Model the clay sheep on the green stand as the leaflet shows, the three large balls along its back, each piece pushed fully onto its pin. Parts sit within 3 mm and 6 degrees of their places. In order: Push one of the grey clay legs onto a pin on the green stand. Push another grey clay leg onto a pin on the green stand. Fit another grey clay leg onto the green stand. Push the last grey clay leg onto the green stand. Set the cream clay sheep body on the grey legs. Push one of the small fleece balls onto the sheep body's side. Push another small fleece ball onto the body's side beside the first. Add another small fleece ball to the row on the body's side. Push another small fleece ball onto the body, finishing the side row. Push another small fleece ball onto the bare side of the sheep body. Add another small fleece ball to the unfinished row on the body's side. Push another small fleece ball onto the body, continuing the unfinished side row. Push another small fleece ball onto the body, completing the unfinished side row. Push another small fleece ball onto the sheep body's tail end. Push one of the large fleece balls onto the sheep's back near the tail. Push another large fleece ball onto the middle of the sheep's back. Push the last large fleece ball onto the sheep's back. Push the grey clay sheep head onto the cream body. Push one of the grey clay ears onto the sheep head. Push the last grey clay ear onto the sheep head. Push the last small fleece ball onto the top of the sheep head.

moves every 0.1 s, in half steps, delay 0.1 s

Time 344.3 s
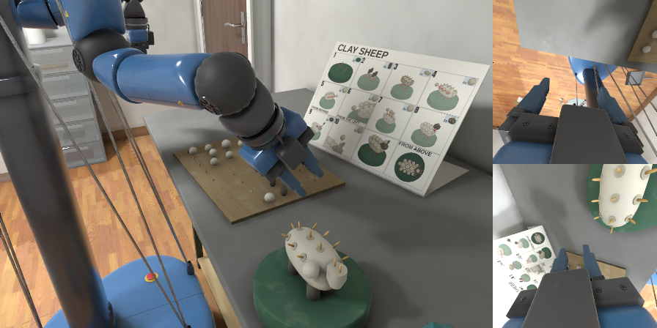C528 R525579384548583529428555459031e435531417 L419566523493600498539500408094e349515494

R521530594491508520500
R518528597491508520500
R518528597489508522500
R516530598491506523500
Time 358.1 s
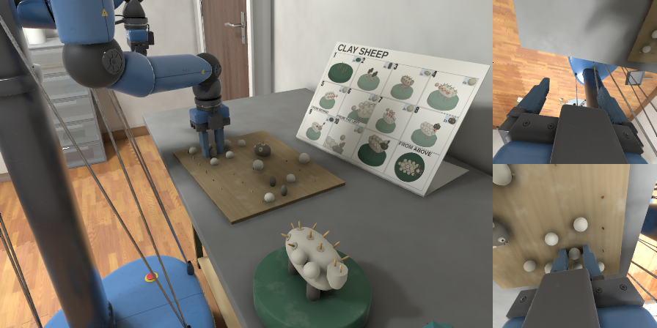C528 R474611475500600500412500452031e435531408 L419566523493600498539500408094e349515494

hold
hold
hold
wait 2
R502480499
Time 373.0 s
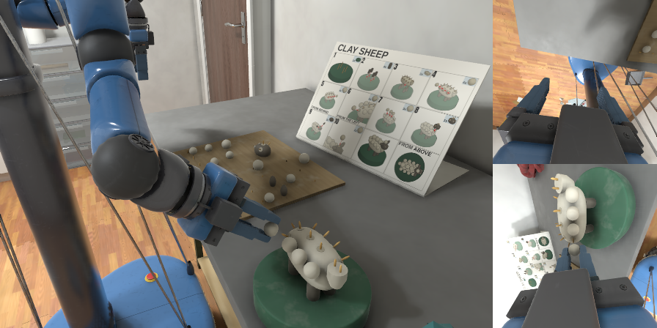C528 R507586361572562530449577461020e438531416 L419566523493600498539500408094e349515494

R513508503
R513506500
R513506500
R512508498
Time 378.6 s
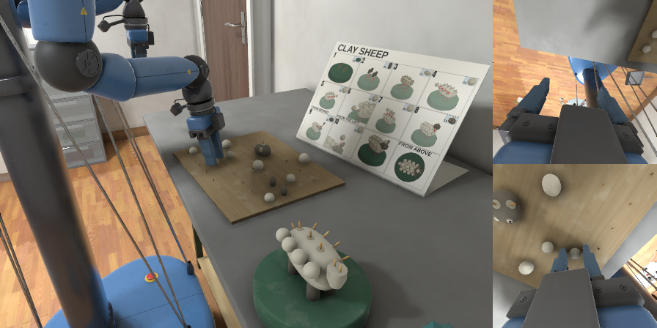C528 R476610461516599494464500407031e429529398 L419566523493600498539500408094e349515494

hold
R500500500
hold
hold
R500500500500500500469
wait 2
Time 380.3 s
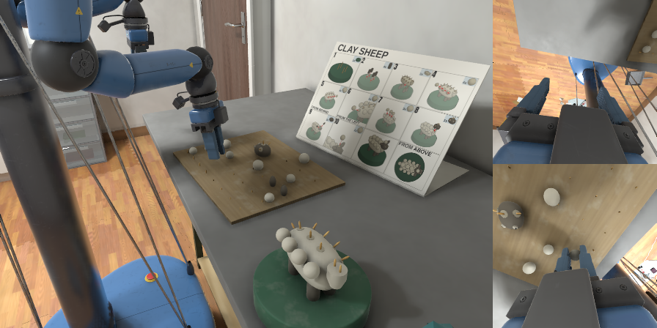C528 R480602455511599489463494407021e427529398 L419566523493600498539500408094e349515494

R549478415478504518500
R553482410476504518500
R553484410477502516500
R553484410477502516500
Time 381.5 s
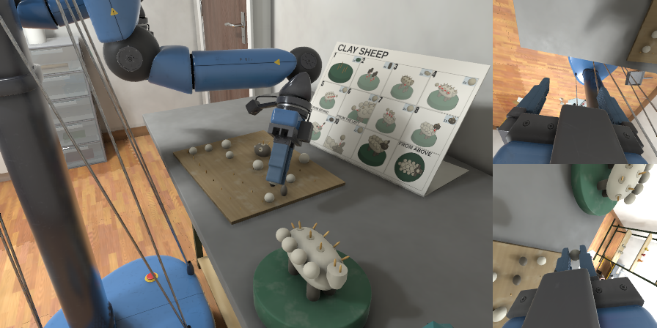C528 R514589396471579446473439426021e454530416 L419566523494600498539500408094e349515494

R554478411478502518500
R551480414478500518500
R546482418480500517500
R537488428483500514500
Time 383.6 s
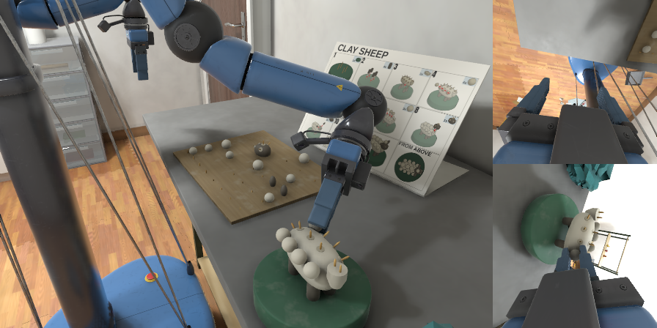C528 R525589363456557431485419443021e478522410 L419567523493600498539500408094e349515494

hold
R499502498501500502510
R499502498501500502507
R499502498500500500500
hold
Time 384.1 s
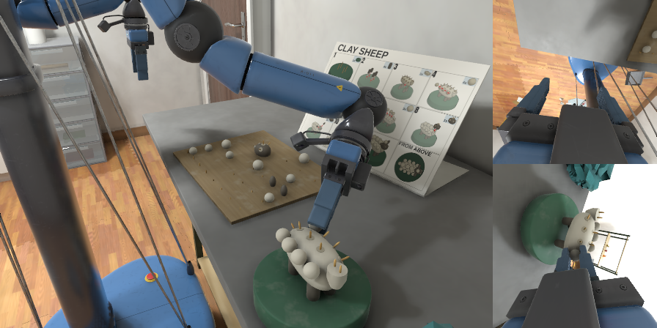C528 R525589363456557431486419443021e478522410 L419567523493600498539500408094e349515494

hold
hold
hold
hold
R510490515500500500504
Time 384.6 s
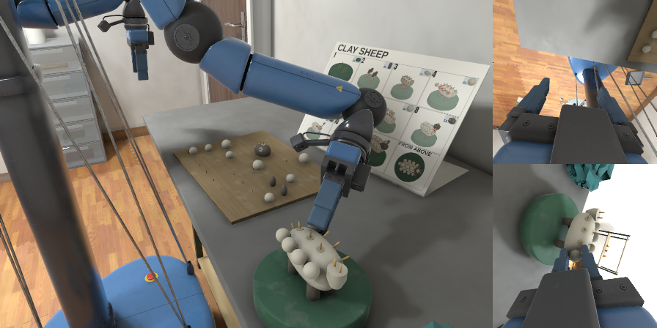C528 R525589362456557431486419443028e478522410 L419566523493600498539500408094e349515494

R518484532502500496500
R519488552508500488500
R510498569515500480500
R501508580518500475500
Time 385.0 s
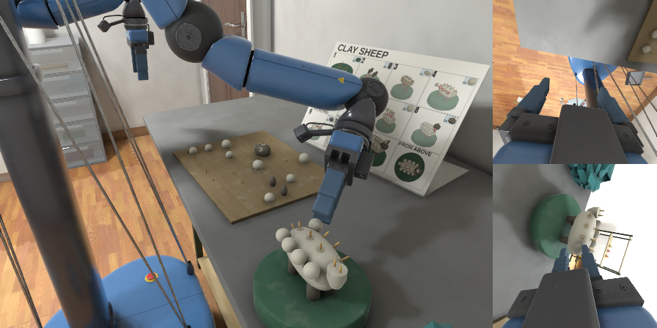C528 R528587371460563433481423439032e475524413 L419566523493600498539500408094e349515494

R495512582520500471500
R494516580521500469500
R494518580523500471500
R495518582523500471500
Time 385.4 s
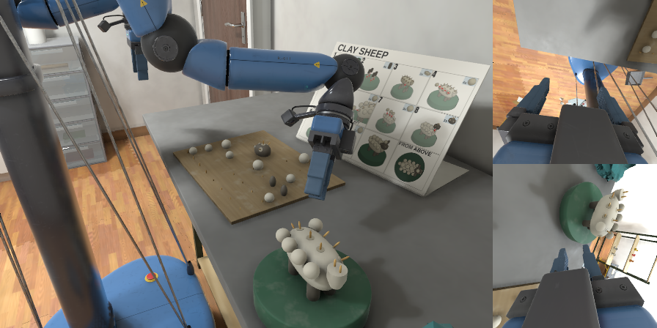C528 R527589389476579444466439429032e462528416 L419566523493600498539500408094e349515494

R496516581521500469500
R496516581521500469500
R496516583523500471500
R495514585523500471500
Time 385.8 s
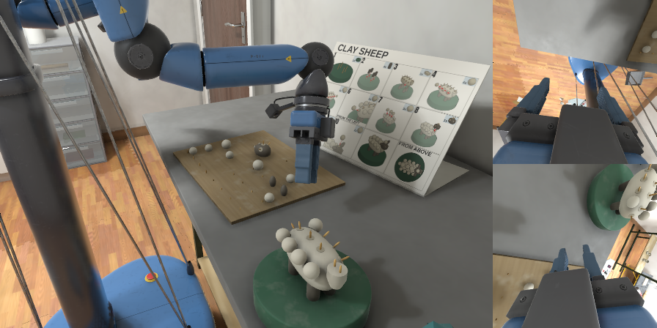C528 R526593407495590458454460420032e450530417 L419566523493600498539500408094e349515494

R495514582521500469500
R495516579520500471500
R497516575521500472500
R498518564519500476500
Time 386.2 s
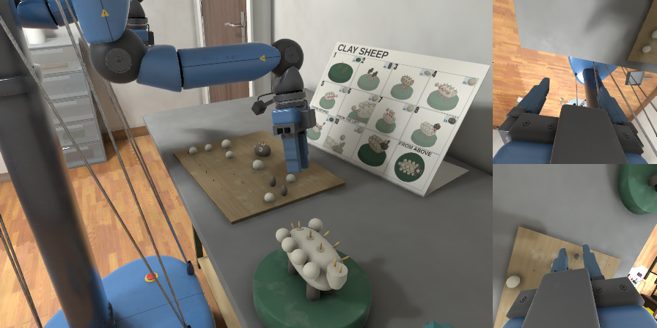C528 R525596425516595472448484416032e440531415 L419566523493600498539500408094e349515494

R499520552515500480500
R499524537510498487500
R499526521506498492500
R499516508
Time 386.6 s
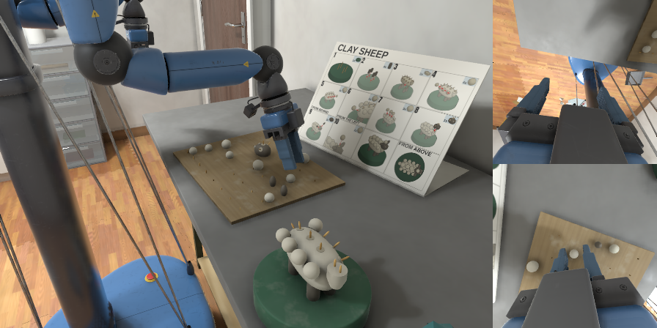C528 R525601435528594481448498415032e437531413 L419566523493600498539500408094e349515494

hold
R500500500
hold
R500502500
R500512500
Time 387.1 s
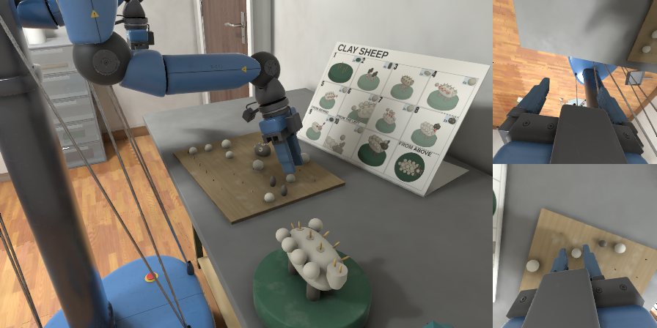C528 R525602436529594482448500415032e437531413 L419566523493600498539500408094e349515494

R500524500
R500528500502500499500
R500526500
R500520500
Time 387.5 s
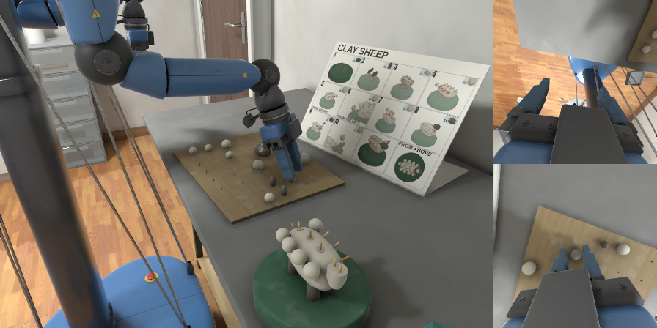C528 R525607436529594482448500415032e438531414 L419566523493600498539500408094e349515494

R500512500
R500504500
hold
R500500500
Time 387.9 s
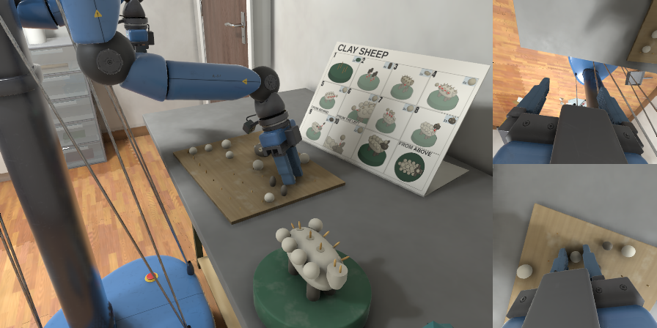C528 R525610436529594482448500415032e438531414 L419566523493600498539500408094e349515494

hold
R500500500500500500469
hold
hold
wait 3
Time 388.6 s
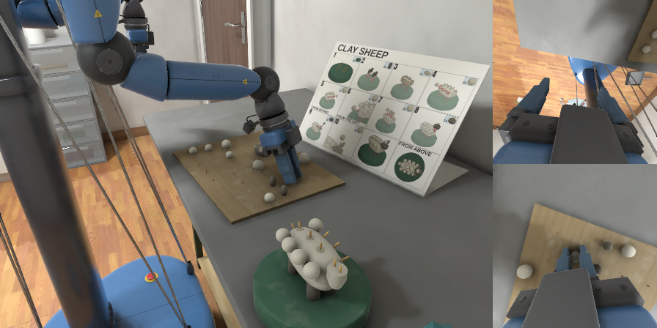C528 R525610436529594482448500415020e438531414 L419566523493600498539500408094e349515494

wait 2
R500482500
R501464494498502501500
R504456471494504508500
R508456444488504517500
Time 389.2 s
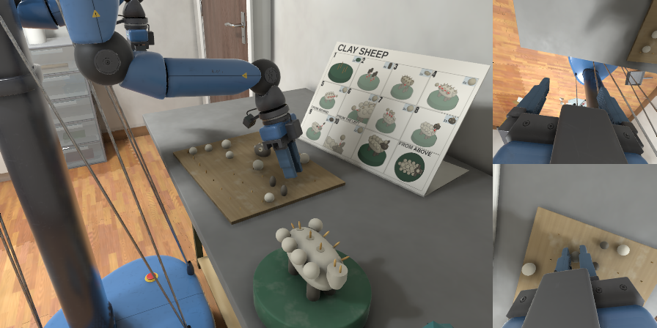C528 R525604433527594480447498415020e438531414 L419566523493600498539500408094e349515494

R512462423483506524500
R514472410482508528500
R516476404480510529500
R514478403480510529500
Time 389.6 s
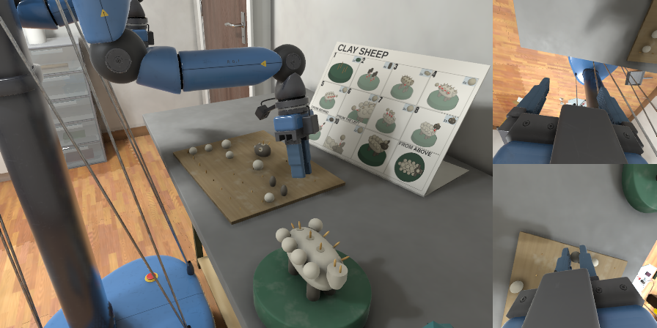C528 R528597415507594468445477420020e447531416 L419566523494600498539500408094e349515494

R515476405480508529500
R515476405477508529500
R513474406477508529500
R513474406480508529500
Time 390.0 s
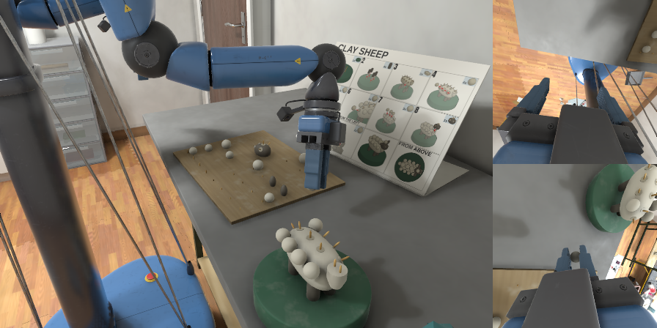C528 R531592394484588454448453429020e461528416 L419566523494600498539500408094e349515494

R515474405480508529500
R515474405480508529500
R513474409482508528500
R511478416482508525500
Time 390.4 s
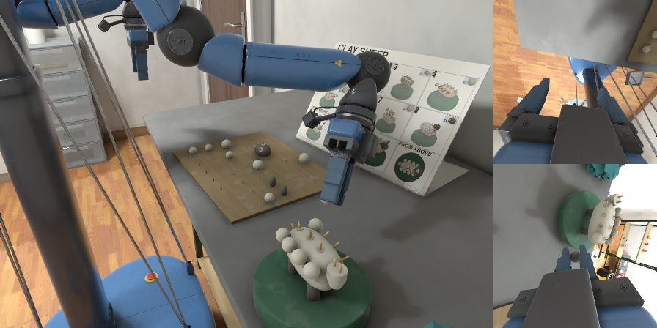C528 R534586373463575445456434440020e479522411 L419566523494600498539500408094e349515493

R506484428484506521500
R499488439487504519500
R492498455492502512500
R489504470497502505500
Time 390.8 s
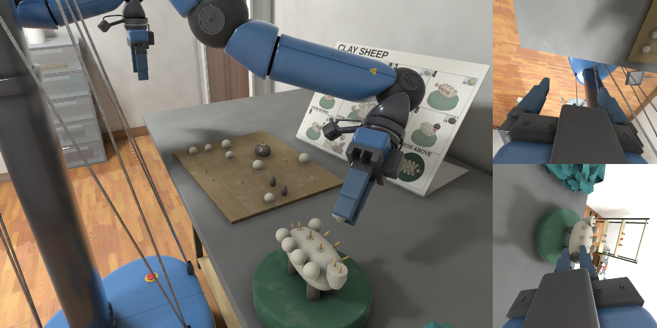C528 R534584360451563440464423448020e490515406 L419566523493600498539500408094e349515494

R491504486
R497500497498500501500
R498500501
hold
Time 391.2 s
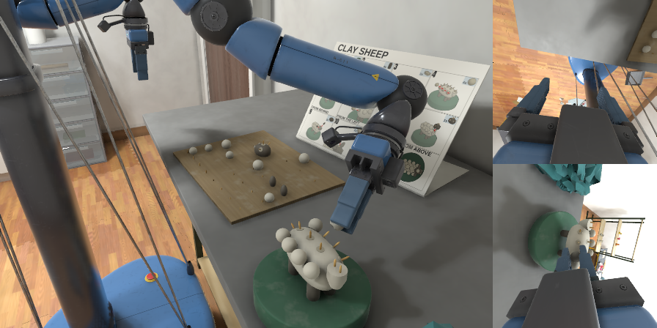C528 R533585358450562439465422449020e491514405 L419566523493600498539500408094e349515494

R500500500
R496504498
R492506496502500499500
R488508495
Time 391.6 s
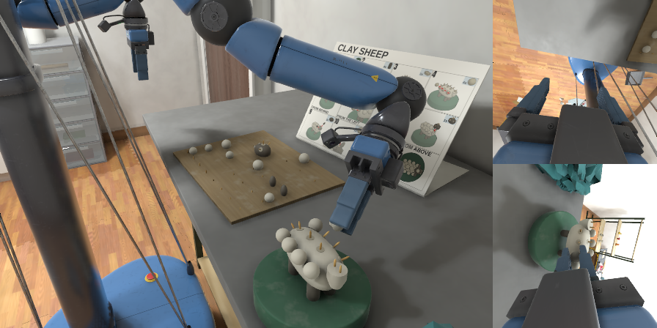C528 R532585358450563440464422448020e490515405 L419566523493600498539500408094e349515494

R488508495
R489508496
R491506495
R492506496
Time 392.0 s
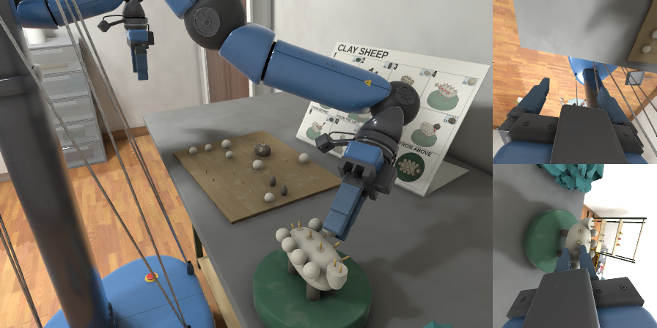C528 R530587357451563440464422448020e487516405 L419566523493600498539500408094e349515494

R493506498
hold
hold
R499502498500500500510
R499502498500500500508
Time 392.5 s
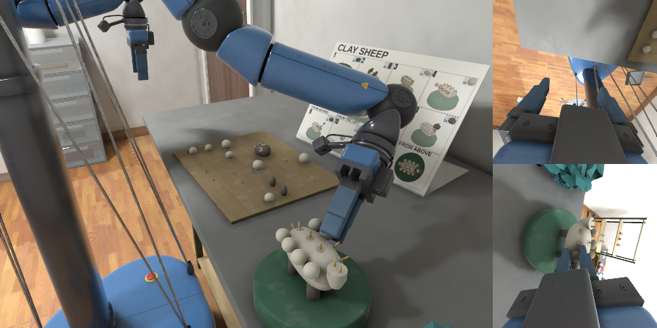C528 R529588356451563440464422448020e487517405 L419567523493600498539500408094e349515494

hold
hold
hold
hold
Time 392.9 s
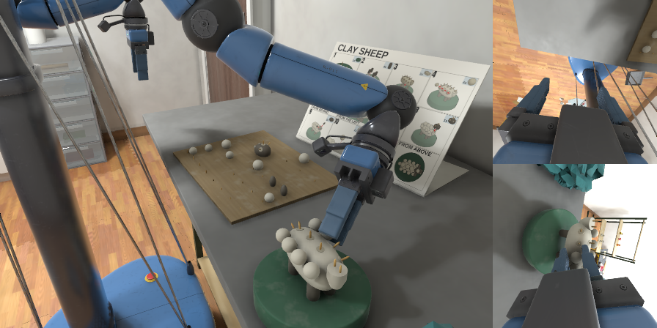C528 R529588356451563440464422448028e487517405 L419566523493600498539500408094e349515494

hold
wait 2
R510488510500498500503
R519480523503496497500
R513484544509488495500
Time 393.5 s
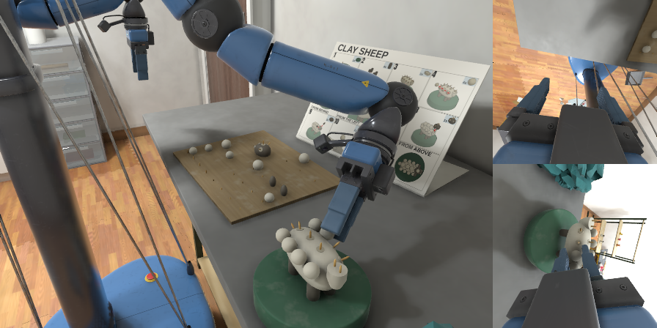C528 R531586359452564439464423447028e487517406 L419566523493600498539500408094e349515494

R496494561513478494500
R478502570515472493500
R467506574518470490500
R463508572519470492500
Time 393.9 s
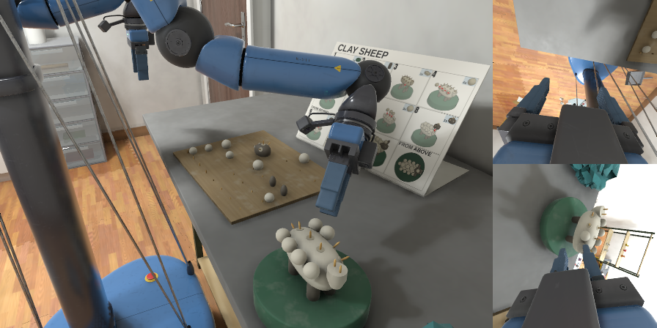C528 R528586373468573440472432432031e468526413 L419567523493600498539500408094e349515494

R463510572519470492500
R465512573519470492500
R464512576519470492500
R464512576519470492500
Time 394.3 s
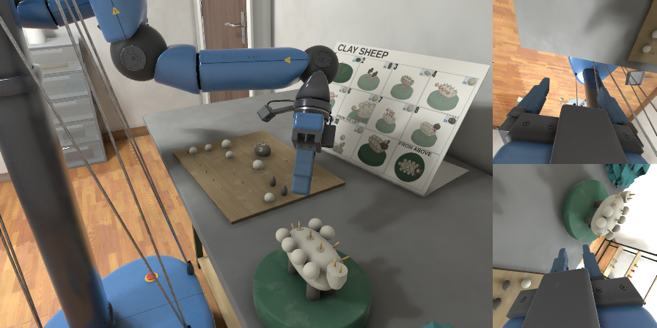C528 R520588390487583446485444418031e448531415 L419566523493600498539500408094e349515494

R464512576519470492500
R463510577522470492500
R463510577522470492500
R464510579519470492500
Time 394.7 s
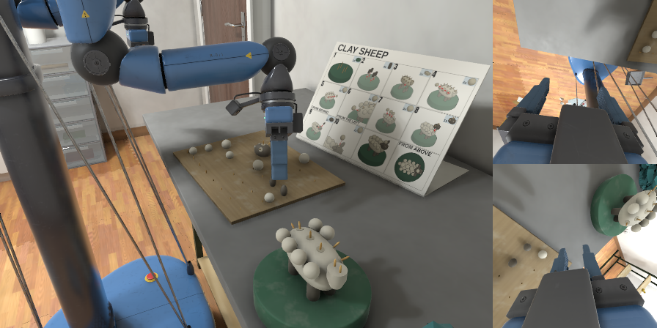C528 R512590407503591458502458409031e432531413 L419566523493600498539500408094e349515494

R464510579519470492500
R464510579521468493500
R461510579521468493500
R460510580522470492500
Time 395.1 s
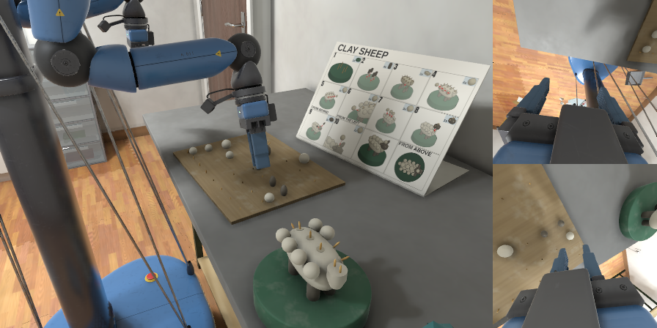C528 R503592424517595473523470407031e421529406 L419566523493600498539500408094e349515494

R461510581522470492500
R461508581521468493500
R461508581521468493500
R461508581521468493500
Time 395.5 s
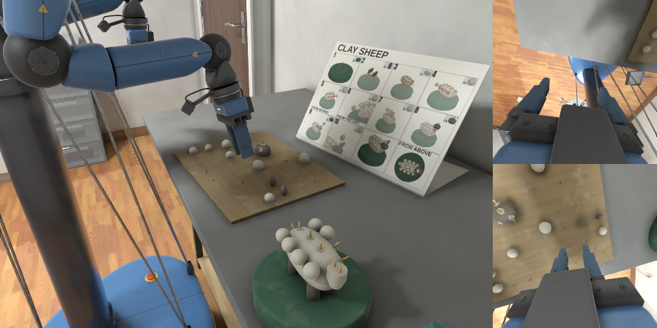C528 R495593442526596493543482412031e417527397 L419566523493600498539500408094e349515494

R458508581521468493500
R457508582522468495500
R457508582522468495500
R457508582519468495500
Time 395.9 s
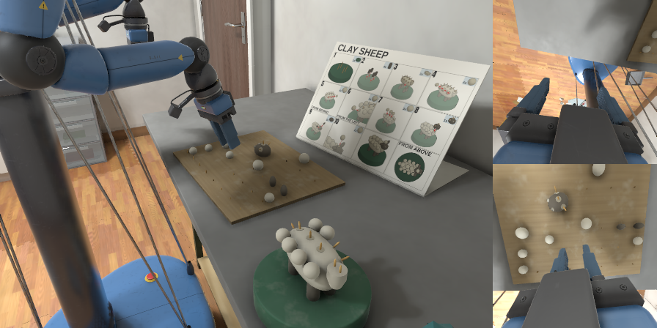C528 R485595460530594514562491422031e419526389 L419566523493600498539500408094e349515494

R457506582519468495500
R457506580519470495500
R459508576519472495500
R464512566517474496500
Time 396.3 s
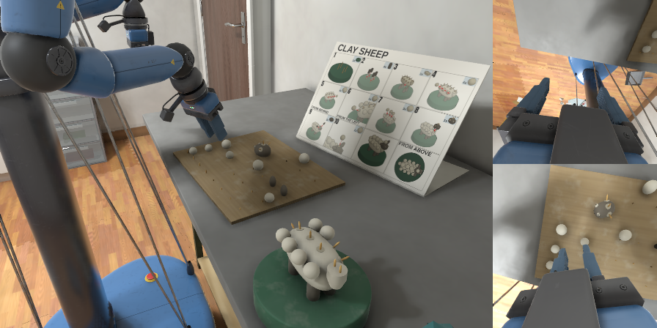C528 R476596477529590533578497438031e426526387 L419566523493600498539500408094e349515494

R471518553513478497500
R480522535509486498500
R488524523506492498500
R495516509
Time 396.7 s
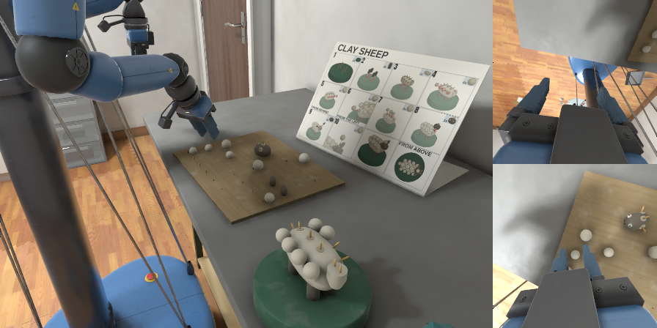C528 R471601485527586542585499447031e429527388 L419566523493600498539500408094e349515494

hold
R500500500
hold
R500502500
R500514500
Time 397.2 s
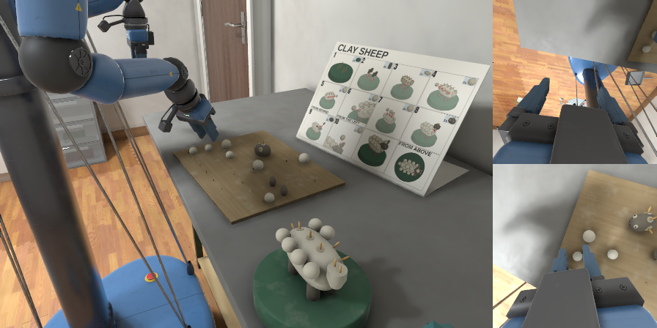C528 R471602486527586543585500447031e429527389 L419566523493600498539500408094e349515494

R502526499500498503500
R502528499
R499524498
R500518500
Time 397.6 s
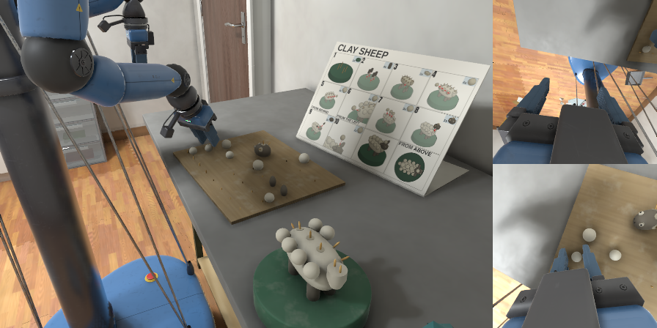C528 R471607485525587543586501448031e429528390 L419566523493600498539500408094e349515494

R500514500
hold
hold
hold
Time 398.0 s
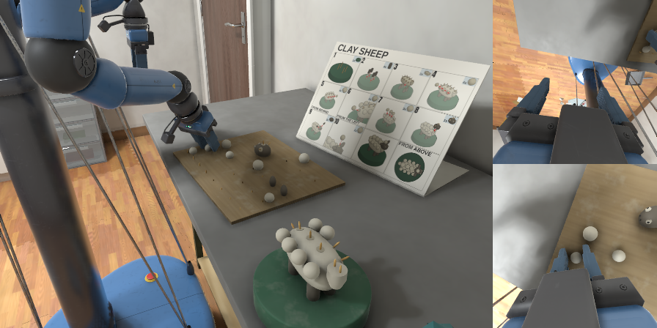C528 R471609485525587543586501448031e430528391 L419566523493600498539500408094e349515494

R500500500500500500469
hold
hold
hold
hold
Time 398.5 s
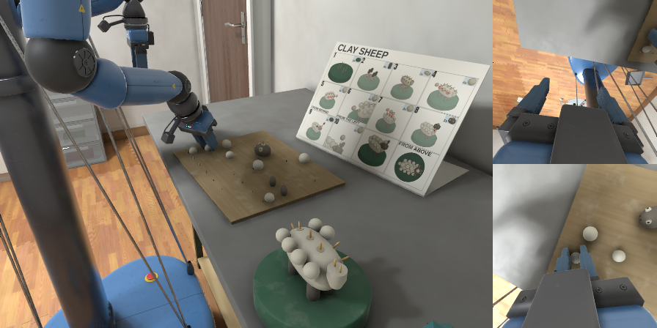C528 R471609485525587543586501448021e430528391 L419566523493600498539500408094e349515494

hold
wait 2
R500480497
R504462492497502500500
R517460470494512502500
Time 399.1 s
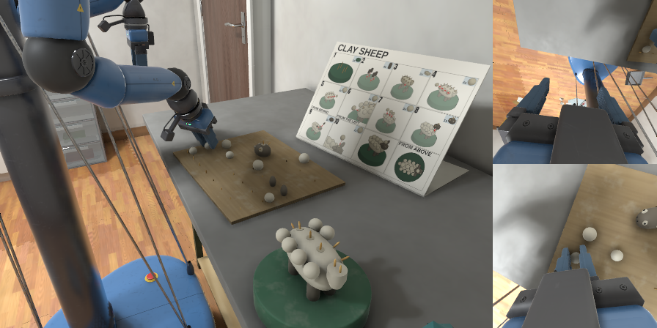C528 R471605484526587542585500448021e429527390 L419566523493600498539500408094e349515494

R532462445488520505500
R544472425484526506500
R551484414481530505500
R551490408481530505500
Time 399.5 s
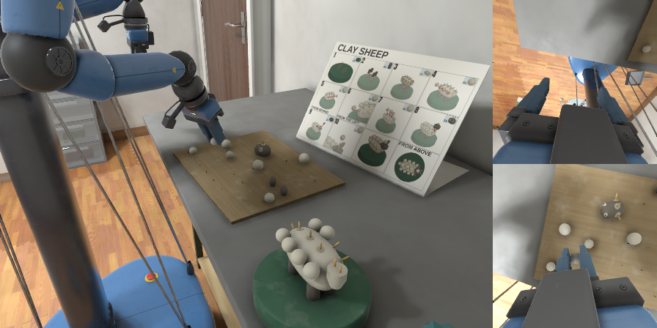C528 R480599469528592528574498433021e421526388 L419566523493600498539500408094e349515494

R551490408479530507500
R551490408479532507500
R553490410479532507500
R551490408479532507500
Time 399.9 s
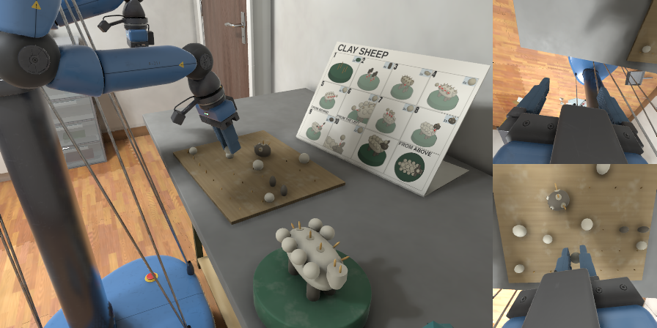C528 R491597449527596508557491419021e415526395 L419566523494600498539500408094e349515494

R551488408479532507500
R550488410479530507500
R550488410478530508500
R549488408478532508500
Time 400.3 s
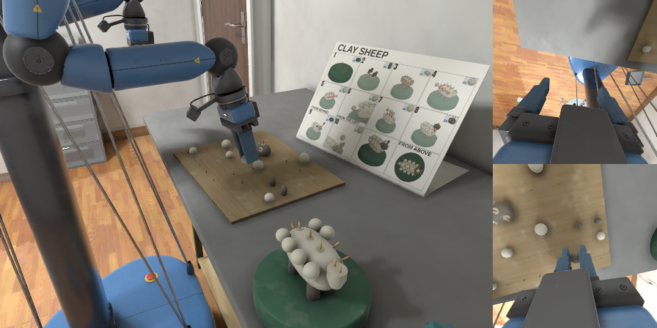C528 R502594429521597489538481409021e417528405 L419566523494600498539500408094e349515494

R549488408478532508500
R549488408478530508500
R547488409478530508500
R548486411479530507500
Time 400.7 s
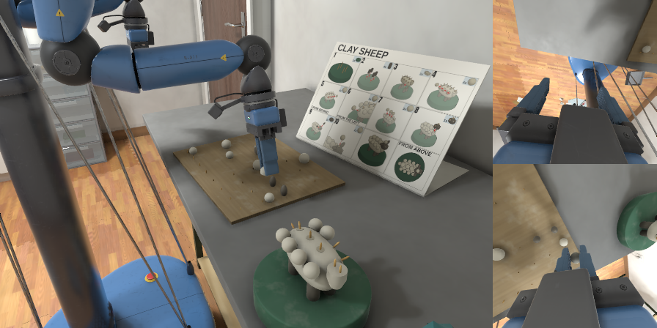C528 R512592409510595470518469407021e428531412 L419566523494600498539500408094e349515494

R547486412481530508500
R547486412479530509500
R547484412479530509500
R547484412479530509500
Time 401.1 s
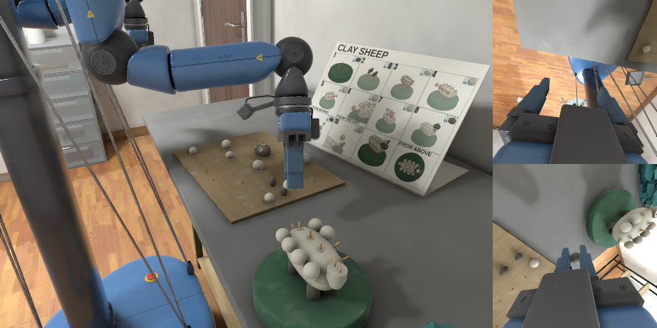C528 R522589390495590456499456410021e445531414 L419566523494600498539500408094e349515494

R547484412479530509500
R545484413479530509500
R545482413478530508500
R539484416481528508500
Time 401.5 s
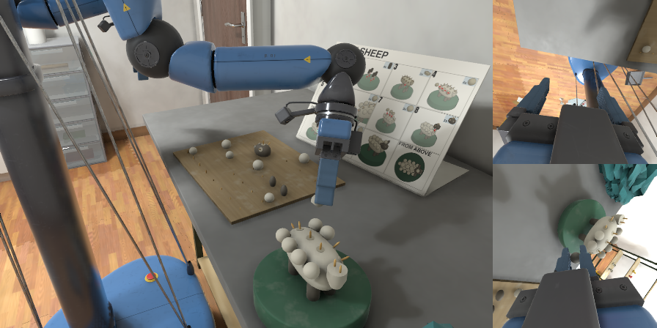C528 R532585371478581446483442420021e466527411 L419566523494600498539500408094e349515493

R533488421482526507500
R525492430484522506500
R517496442487518506500
R503502456491512505500
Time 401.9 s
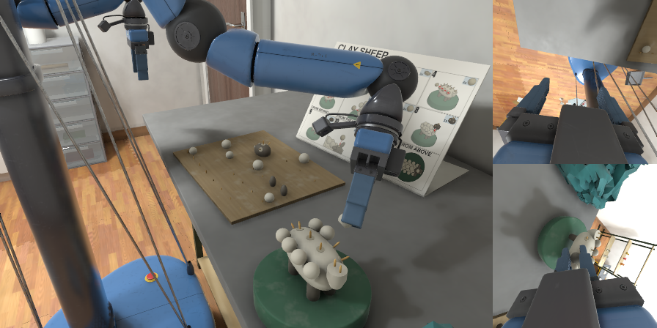C528 R537584355463573442473432431021e483519405 L419566523493600498539500408094e349515493

R493508472496508501500
R491506486
R497500497
hold
